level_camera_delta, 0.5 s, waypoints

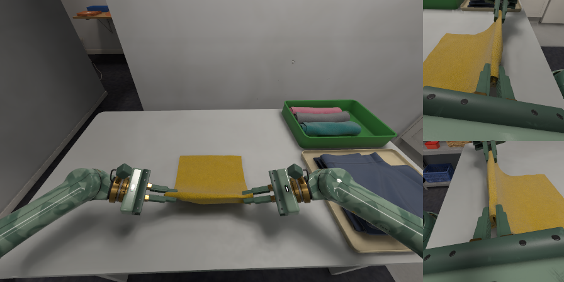R 102 445 221, -92 39 4, -4 -19 98, 11. L -112 444 225, 92 40 6, -2 20 -98, 11. Base. Head 0 45. Camera 522, 0 71 71, 100 0 0

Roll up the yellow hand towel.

R500472523537495514495 L499472522538505487494 B500500500 E499500
